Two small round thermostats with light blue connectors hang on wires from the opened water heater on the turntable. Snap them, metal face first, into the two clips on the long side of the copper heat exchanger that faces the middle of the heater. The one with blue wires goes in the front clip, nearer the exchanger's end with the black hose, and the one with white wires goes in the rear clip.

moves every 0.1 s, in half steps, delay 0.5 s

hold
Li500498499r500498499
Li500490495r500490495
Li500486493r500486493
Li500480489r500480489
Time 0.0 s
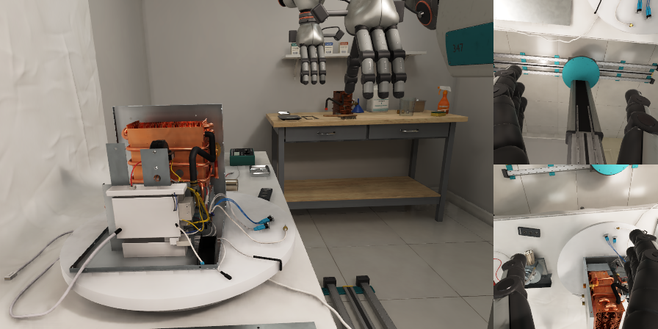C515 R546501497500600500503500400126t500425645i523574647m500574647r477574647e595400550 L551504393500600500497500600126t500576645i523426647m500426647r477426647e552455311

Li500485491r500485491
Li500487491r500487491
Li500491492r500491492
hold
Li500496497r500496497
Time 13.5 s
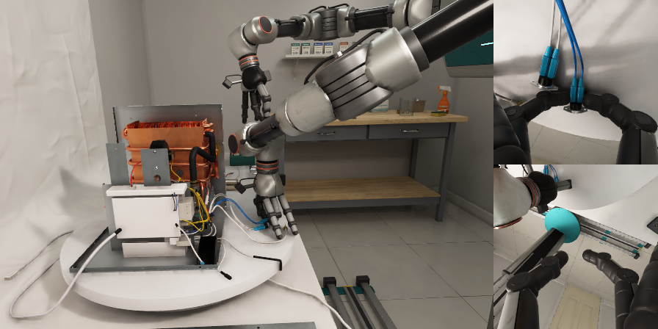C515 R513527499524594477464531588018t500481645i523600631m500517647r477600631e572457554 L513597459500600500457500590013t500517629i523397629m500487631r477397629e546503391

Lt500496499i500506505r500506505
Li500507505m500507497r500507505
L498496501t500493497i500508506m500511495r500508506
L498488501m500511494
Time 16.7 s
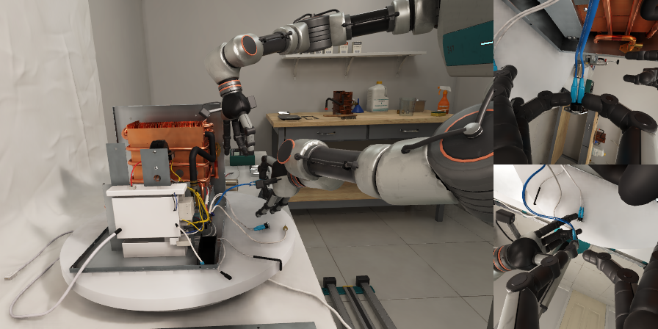C515 R500545457525594477464531588018t500481645i523600631m500517647r477600631e554469518 L509566455448534578487406532010t500516628i523421645m500488630r477422645e568524333

hold
R500500497
hold
hold
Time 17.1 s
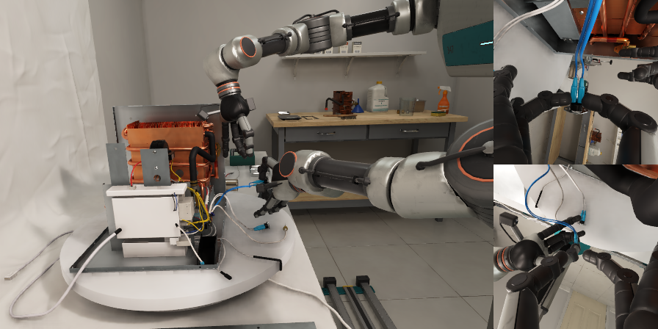C515 R499545456524594477464531588018t500481645i523600631m500517647r477600631e554469517 L509567454447530579489405529010t500516628i523421645m500488630r477422645e571527333

hold
hold
R505518496500502503500
R509536492500504506500
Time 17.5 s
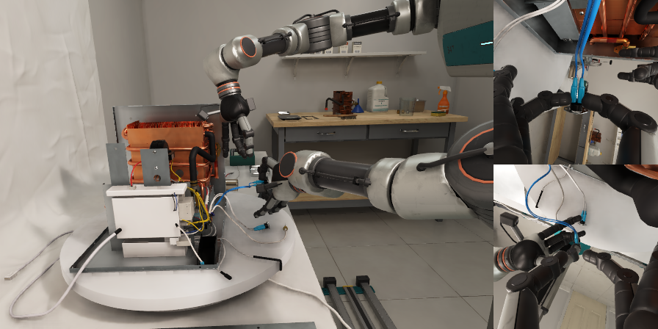C515 R499545456524594477464531588018t500481645i523600631m500517647r477600631e554469517 L509567454446530579489405529010t500516628i523421645m500488630r477422645e571527333

R512542492501504507500
R515542493501504507500
R515540493501504504500
R516538494e504514502
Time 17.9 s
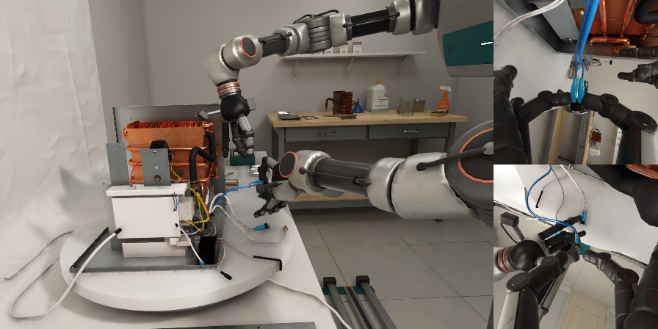C515 R500546456524594477464531588018t500481645i523600631m500517647r477600631e554469517 L509567454446530579489405529010t500516628i523421645m500488630r477422645e571527333

R515534495e504512502
R512528495498500501500e503510503
R510526496e504514502
R510520496e504512502
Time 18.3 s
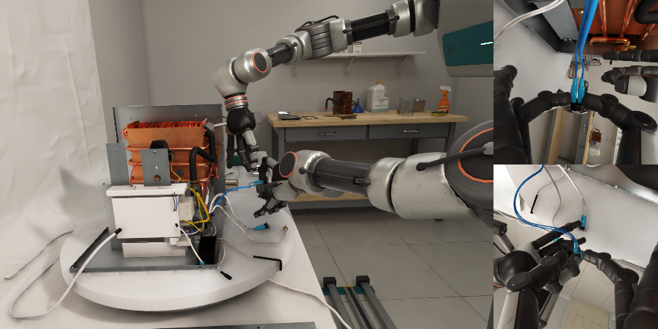C515 R502555454519595477465529589018t500481645i523600631m500517647r477600631e555473519 L509567454446530579489405529010t500516628i523421645m500488630r477422645e571527333

R507512499
hold
hold
Rt500503500i500502498m500497500r500502498
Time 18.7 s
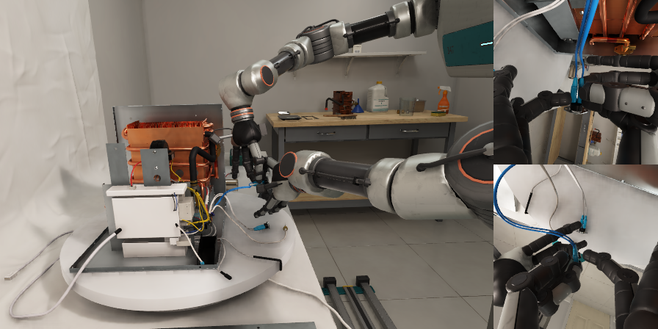C515 R505562453518596477466528590018t500481645i523600631m500517647r477600631e556476519 L509567454446530579489405529010t500516628i523421645m500488630r477422645e571527333

Rt500505500m500495500
Rm500494500
Rt500505500m500494500
Rt500505500m500494500
Rt500505500m500494500
